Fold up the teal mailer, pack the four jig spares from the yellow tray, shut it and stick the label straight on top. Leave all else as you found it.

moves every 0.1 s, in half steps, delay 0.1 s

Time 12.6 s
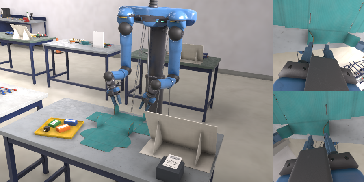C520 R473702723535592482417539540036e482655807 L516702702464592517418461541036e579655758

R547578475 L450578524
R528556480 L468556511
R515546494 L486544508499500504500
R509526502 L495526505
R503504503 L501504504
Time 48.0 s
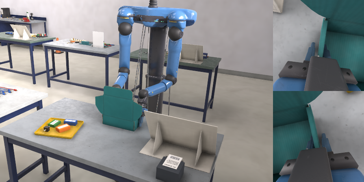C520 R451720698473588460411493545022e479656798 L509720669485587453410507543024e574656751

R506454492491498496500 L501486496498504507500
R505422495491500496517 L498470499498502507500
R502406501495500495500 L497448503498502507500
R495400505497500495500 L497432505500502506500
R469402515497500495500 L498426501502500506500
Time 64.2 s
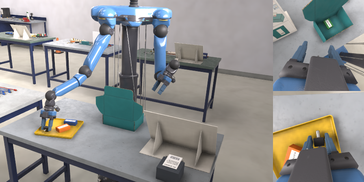C520 R354720647490593464404500527034e409638724 L540660687447580473456502590070e555655769

hold
hold
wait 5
R500468500
R502436501
R513420509500504500500
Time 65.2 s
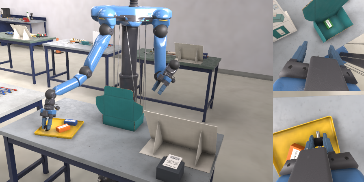C520 R354716646490593464404500527029e410639725 L539660686447581473456502590070e555655769

R529418523500510500500
R558440549498522501500
R585468571498534501500
R596482582499540502500
R601482585501540502500
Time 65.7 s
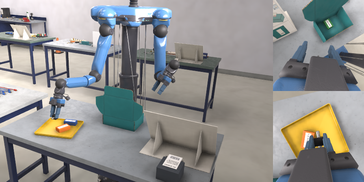C520 R368700659482592466411500546029e425650740 L540660687447581473456502590070e555655769

R604484586500540500500
R602486587498542501500
R602486589498544501500
R604488586498546501500
R606492586499552502500
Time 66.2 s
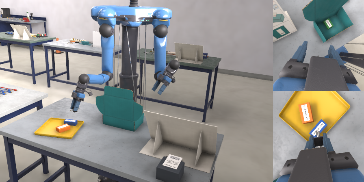C520 R396696683468592475437499577029e446656767 L540660687447581473456502590070e555655769

R606496586501558502500
R604498578498556501500
R602500564498544501500
R597502530499508498500
R593502492501470498500
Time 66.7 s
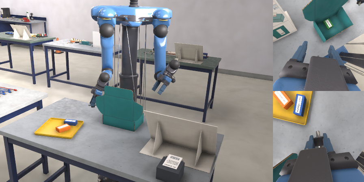C520 R425695703459590490476500597029e444653788 L540660687447580473456502590070e555655769

R591502470503444497500
R592502457503432495500
R591500453503428495500
R590502455503428495500
R582512458501434496500
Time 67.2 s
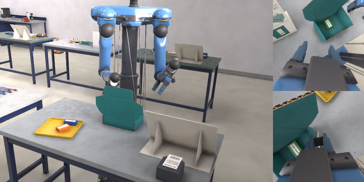C520 R450696694472592472428499569029e438654785 L540660687447581473456502590070e555655769

R566526462501446498500
R536552465501466498500
R507576473499486498500
R495574483
R497558490
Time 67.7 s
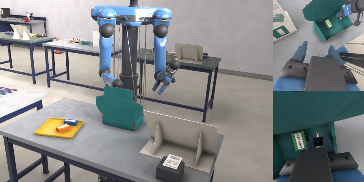C520 R461710685484593466409500541029e439655779 L540660687447580473456502590070e555655769

R499546498
R500540500500500500510
R500524500500500500508
hold
hold
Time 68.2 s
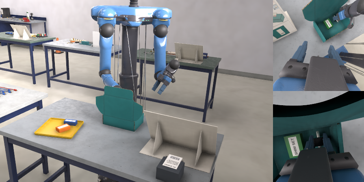C520 R460720684484592465409500541036e440655778 L540660687447580473456502590070e555654769

hold
R500500500
hold
hold
hold
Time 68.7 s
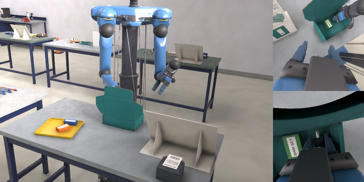C520 R460721684484593466409500541037e440655778 L540660687447580473456502590070e555655769

hold
hold
R501462502
R502424506
R507402517
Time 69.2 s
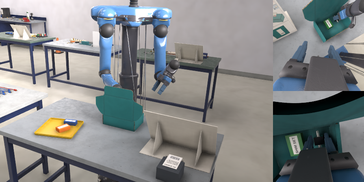C520 R461717684484593466409500541037e440655778 L540660686447580473456502590070e555655769

R501398529502502499528
R465424540503516497500
R425460551507532496500
R398486558509542494500
R384498560509548494500
